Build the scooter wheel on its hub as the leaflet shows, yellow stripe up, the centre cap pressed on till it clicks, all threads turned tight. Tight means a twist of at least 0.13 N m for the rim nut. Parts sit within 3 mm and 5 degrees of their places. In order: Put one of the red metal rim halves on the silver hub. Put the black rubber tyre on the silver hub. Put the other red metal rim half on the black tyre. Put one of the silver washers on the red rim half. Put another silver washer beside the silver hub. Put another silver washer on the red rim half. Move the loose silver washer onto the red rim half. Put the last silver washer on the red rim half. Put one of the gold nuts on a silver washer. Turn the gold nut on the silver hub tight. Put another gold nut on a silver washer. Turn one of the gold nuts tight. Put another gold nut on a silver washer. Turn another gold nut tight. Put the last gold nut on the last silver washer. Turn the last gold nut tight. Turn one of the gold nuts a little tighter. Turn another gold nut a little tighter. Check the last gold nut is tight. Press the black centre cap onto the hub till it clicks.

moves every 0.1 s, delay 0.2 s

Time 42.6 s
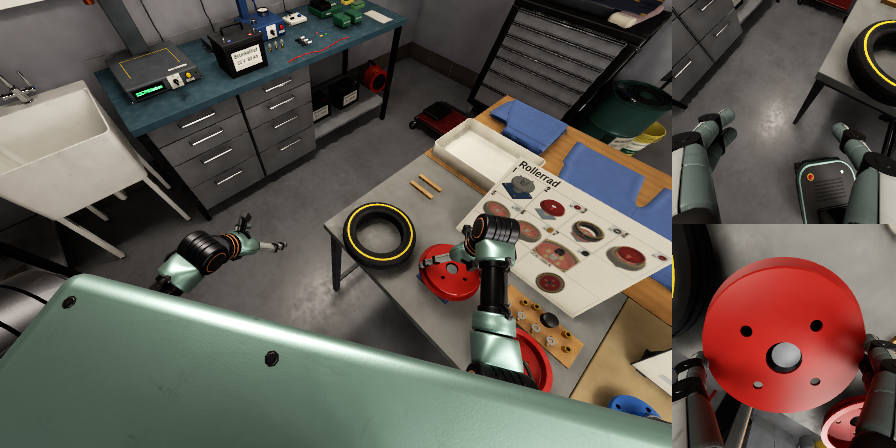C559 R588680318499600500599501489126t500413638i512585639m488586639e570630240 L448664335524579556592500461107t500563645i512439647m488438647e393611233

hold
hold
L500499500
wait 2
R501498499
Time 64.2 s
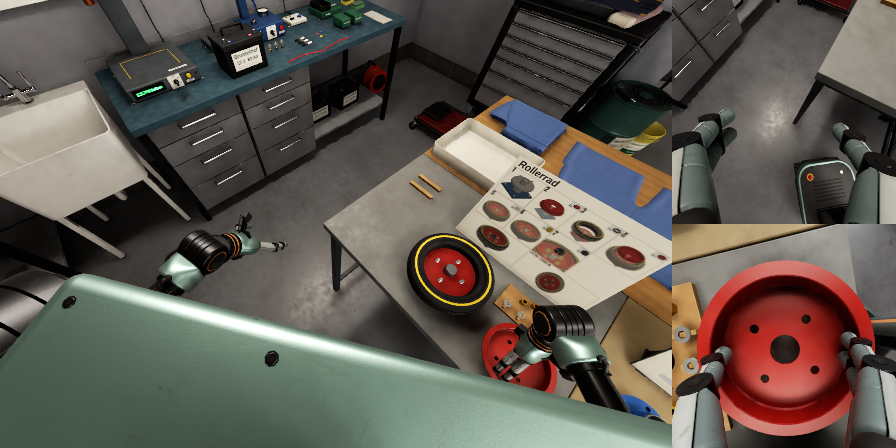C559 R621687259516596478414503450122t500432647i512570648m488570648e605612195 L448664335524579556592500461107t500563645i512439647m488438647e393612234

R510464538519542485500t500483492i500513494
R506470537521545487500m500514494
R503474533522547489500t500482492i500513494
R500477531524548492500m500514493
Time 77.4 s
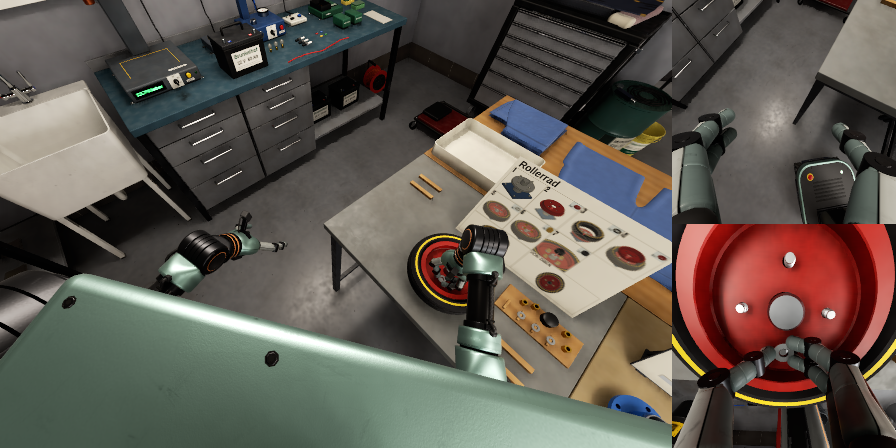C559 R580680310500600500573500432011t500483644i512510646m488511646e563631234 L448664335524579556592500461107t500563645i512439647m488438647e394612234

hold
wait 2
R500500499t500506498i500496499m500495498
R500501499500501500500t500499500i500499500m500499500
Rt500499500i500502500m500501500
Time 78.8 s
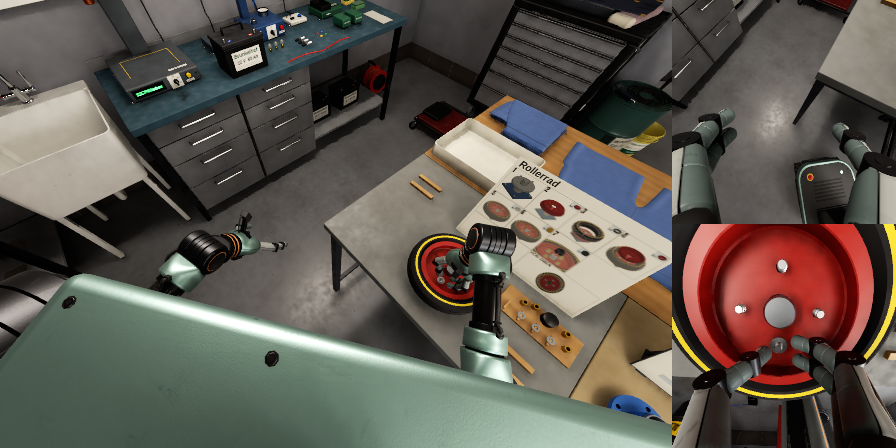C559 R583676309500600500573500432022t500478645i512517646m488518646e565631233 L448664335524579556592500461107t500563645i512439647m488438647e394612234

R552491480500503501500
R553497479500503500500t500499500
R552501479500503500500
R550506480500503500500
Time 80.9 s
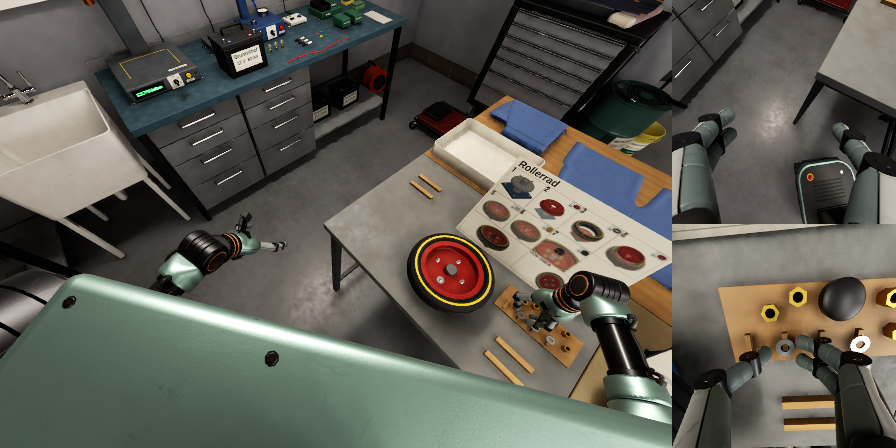C559 R640693288500600500565500424026t500478645i512520646m488521646e610614218 L448664335524579556592500461107t500563645i512439647m488438647e394612234

hold
R499500499t500500501
Rt500501500i500499500m500499500
Rt500504499i500497499m500496499
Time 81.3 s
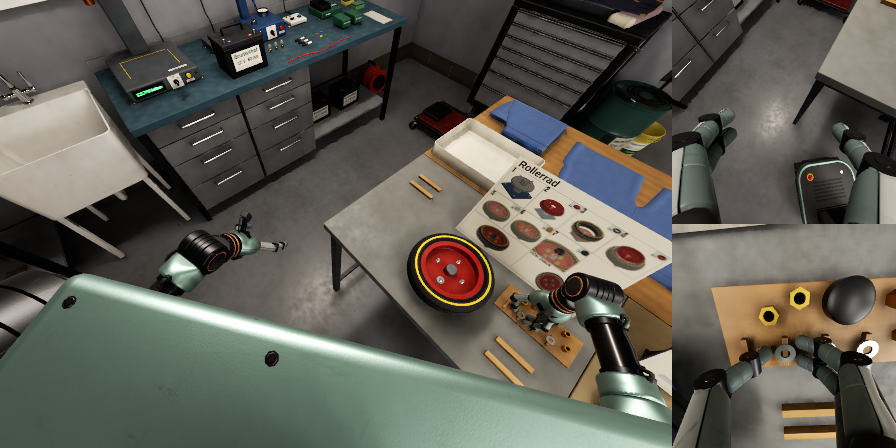C559 R640696288500600500565500424025t500478645i512520646m488521646e609615219 L448664335524579556592500461107t500563645i512439647m488438647e394612234

Rt500508497i500494498m500493498
R500500498500501500500t500512496i500491497m500490497
Rt500511497i500492498m500492498
R499499499500501500500i500493498m500492498
Ri500494499m500491498
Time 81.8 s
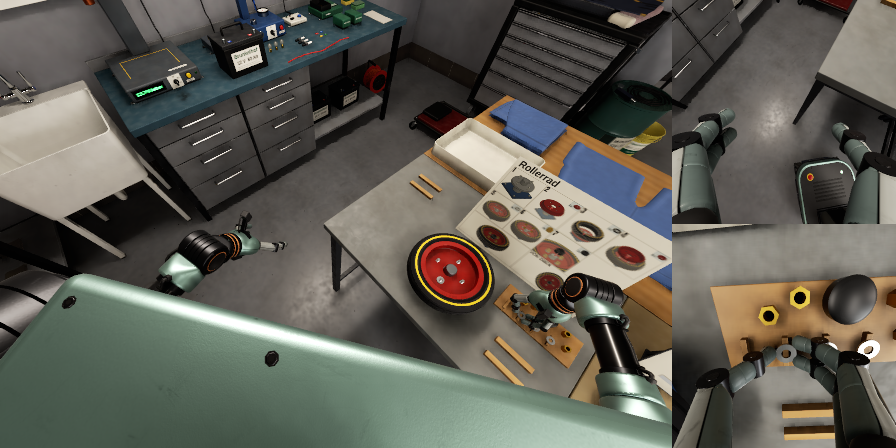C559 R640696288500600500564500423015t500484643i512516645m488516645e609615218 L448664335524579556592500461107t500563645i512439647m488438647e394612234

R499499500500501500500t500508497i500492498
R500497500
R499490500t500509497
R497481501500498500500
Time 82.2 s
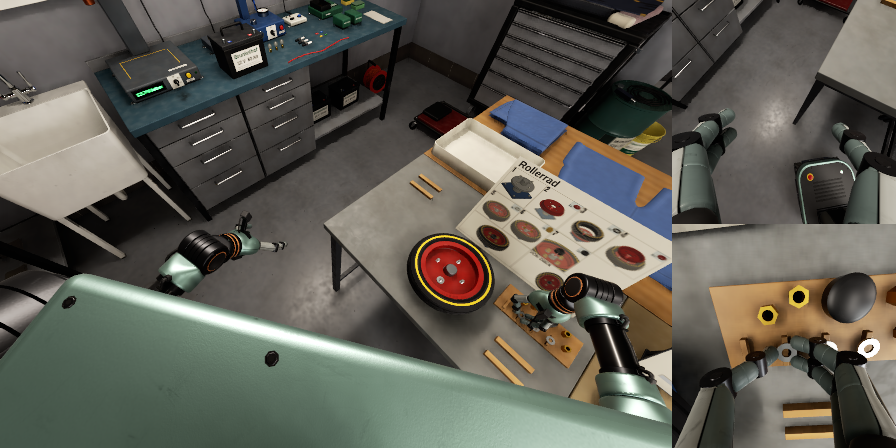C559 R640696288500600500563500423012t500485644i512515645m488514645e609615219 L448664335524579556592500461107t500563645i512439647m488438647e394612234

R491468507500499500500
R483458513500501500500
R474459520500502500500
R468465526500503500500
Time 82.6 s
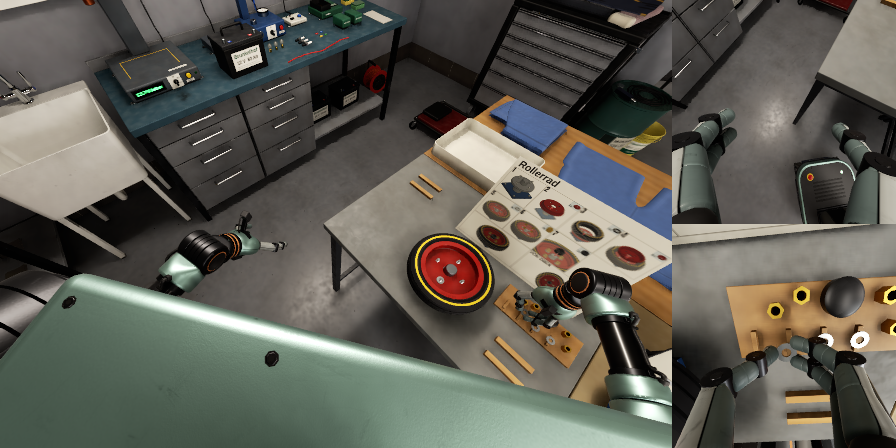C559 R638688290500600500564500423012t500485644i512514645m488514645e611613217 L448664335524579556592500461107t500563645i512439647m488438647e393612234

R465474530500504500500
R462479534500503500500
R460487534500503501500
R459493534500503500500
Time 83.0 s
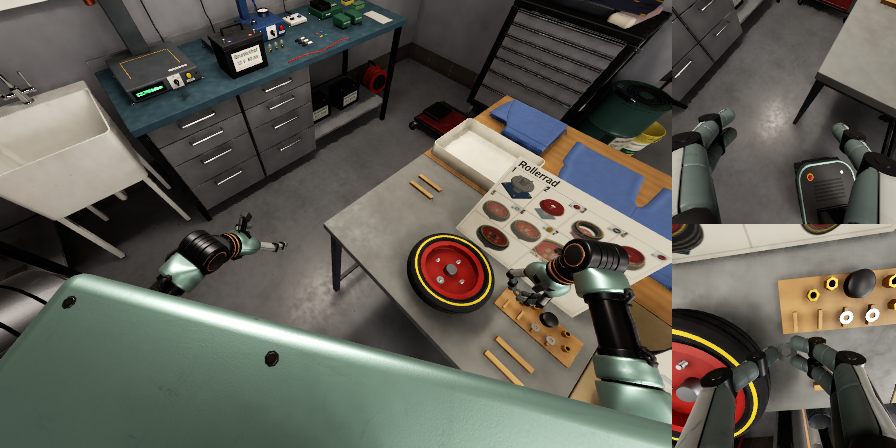C559 R625673301500600500560500420012t500485644i512515645m488514645e607617224 L448664335524579556592500461107t500563645i512439647m488438647e394612234

R460500533500503500500
R461507532500503500500
R468515526500502500500
R478518518
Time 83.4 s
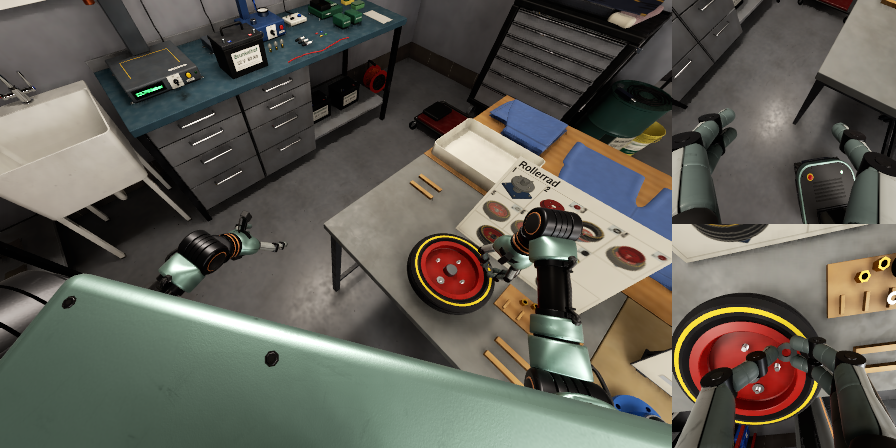C559 R608669316500600500557500418012t500485644i512515645m488514645e590625240 L448664335524579556592500461107t500563645i512439647m488438647e394612234

R489516509
R496513503501501500500
R499508499
R500503498
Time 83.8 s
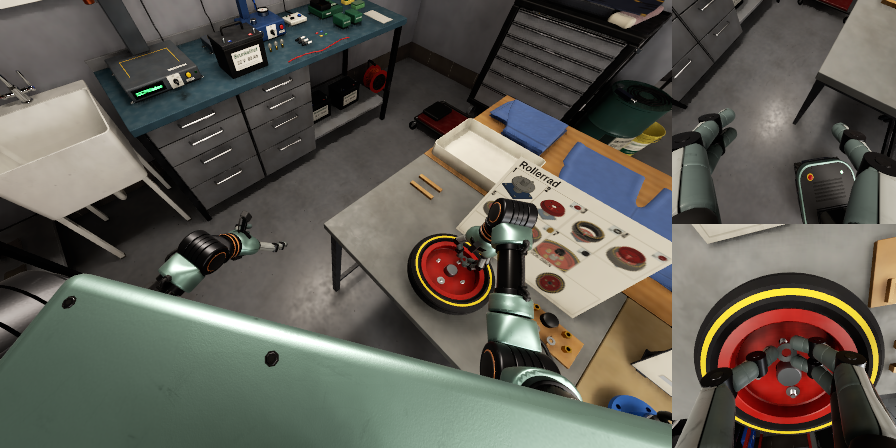C559 R597677325500600499555500417012t500485644i512514645m488514645e578626248 L448664335524579556592500461107t500563645i512439647m488438647e394611233

hold
hold
R501500500
R501502499
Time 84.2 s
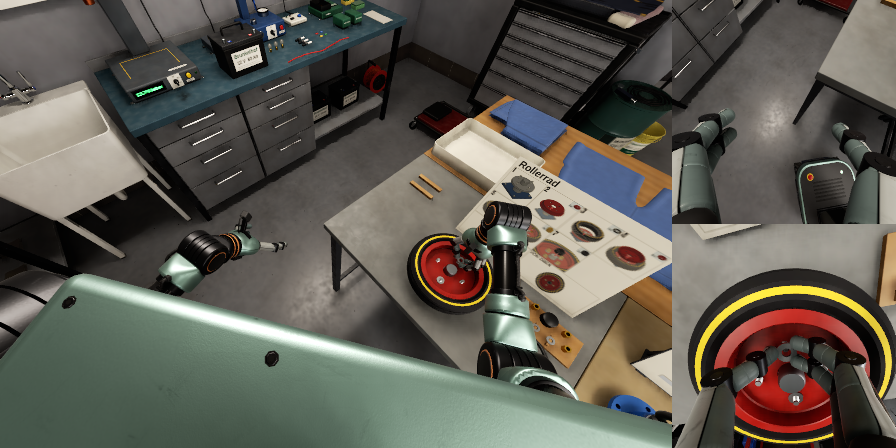C559 R597679325500600500554500416012t500485644i512515645m488514645e577626248 L448664335524579556592500461107t500563645i512439647m488438647e394611234

R501502499
R500502499
R500501499
R500501499
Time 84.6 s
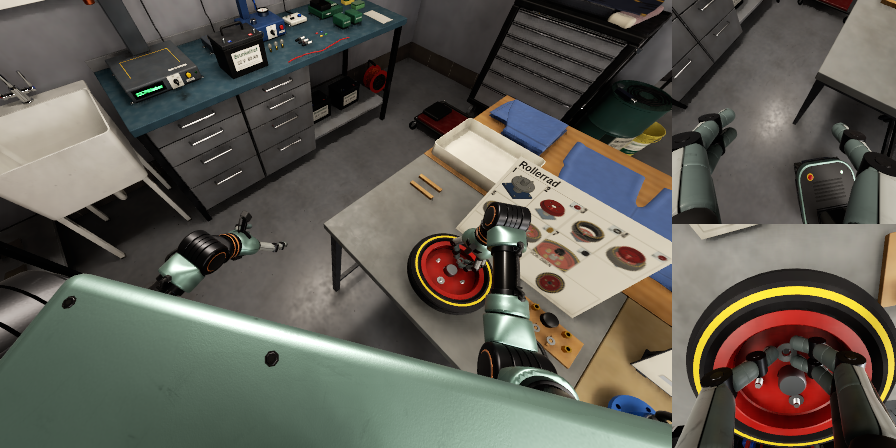C559 R597680325500600500555500416012t500485644i512515645m488514645e577626248 L448664335524579556592500461107t500563645i512439647m488438647e394611234

hold
hold
hold
R502490497t500504498i500496499m500496499
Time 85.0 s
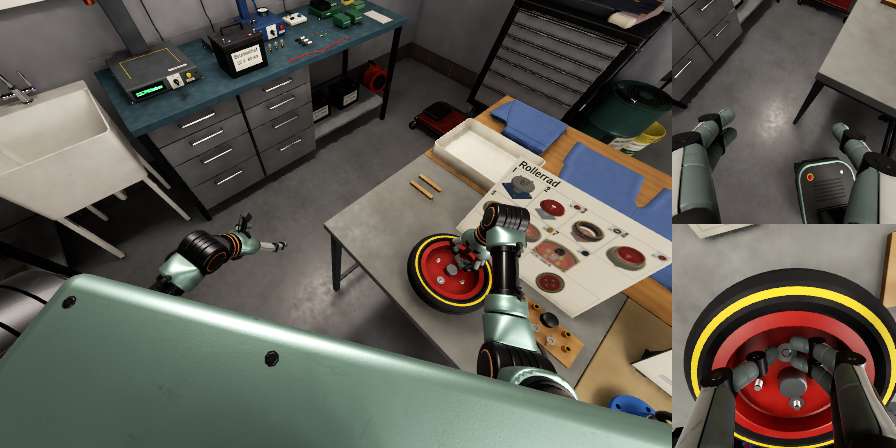C559 R597681325500600500555500416012t500485644i512514645m488514645e577626248 L448664335524579556592500461107t500563645i512439647m488438647e394611234

R506480493t500501500i500499500m500499500
R518475482500499500500t500498500i500501500m500501500
R531475470500498500500t500497500i500503500m500503500
R539483463500497500500
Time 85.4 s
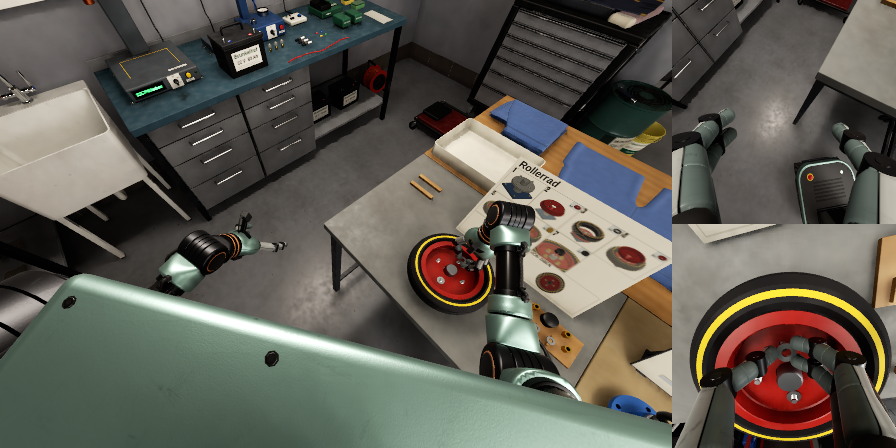C559 R598677324500600500554500416013t500485644i512515646m488515646e579626247 L448664335524579556592500461107t500563645i512439647m488438647e394611233

R543492460500497500500
R543501461500497501500t500499500m500502500
R542506460500497501500t500498501i500502501m500503501
R542510460500497500500t500497501i500503501
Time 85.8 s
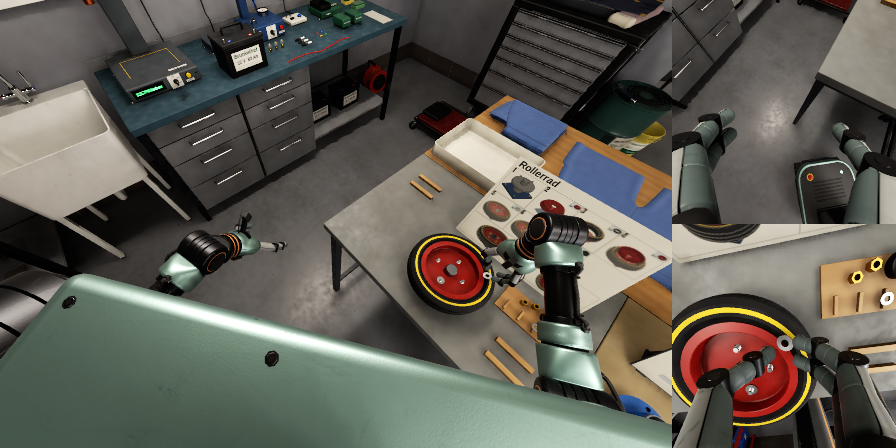C559 R614669310501600500558500418019t500482644i512518646m488517646e597623233 L448664335524579556592500461107t500563645i512439647m488438647e394611234

R540514462500497500500t500497501
R539520463500497500500
R537524465500497500500m500501500
R529525472500498500500
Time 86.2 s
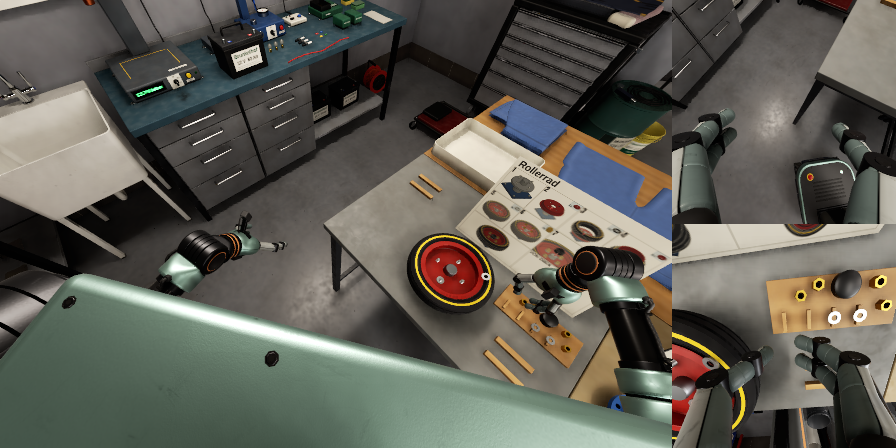C559 R632674293500600500562500421023t500479645i512520646m488520647e615610216 L448664335524579556592500461107t500563645i512439647m488438647e393612234

R520524481
R511520488500499499500
R504514495
R500507498
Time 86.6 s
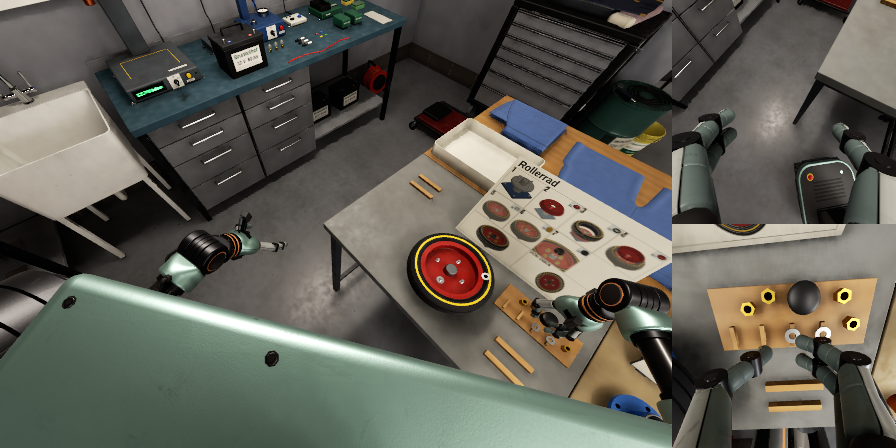C559 R646685281499600500564500423025t500479645i512520646m488520647e619605210 L448664335524579556592500461107t500563645i512439647m488438647e393612234

R499502499t500499500
hold
hold
hold
